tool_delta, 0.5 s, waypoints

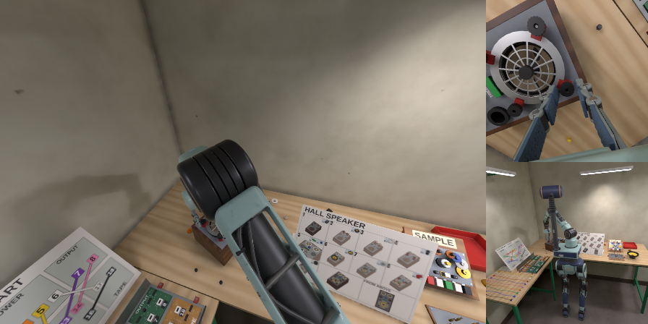R -179 618 448, 0 100 0, -73 0 -68, 33. Base. Head 17 35. Camera 1575, 0 57 82, 100 0 0

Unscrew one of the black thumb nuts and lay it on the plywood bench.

R500500500500500500480 B500500500
